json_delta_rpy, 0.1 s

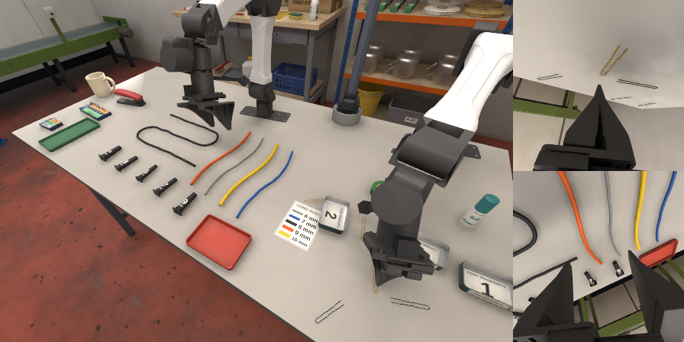R 339 -320 121, 35 14 -93, 29 93 25, 75. L 580 144 31, 61 12 -78, -20 98 0, 0. Camera 817 27 494, -64 -32 -70, -40 91 -6

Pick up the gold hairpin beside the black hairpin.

{"left": {"position": {"x": -1.6, "y": 1.2, "z": 0.0}, "rotation": {"roll": 0.1, "pitch": 0.3, "yaw": -0.4}}}
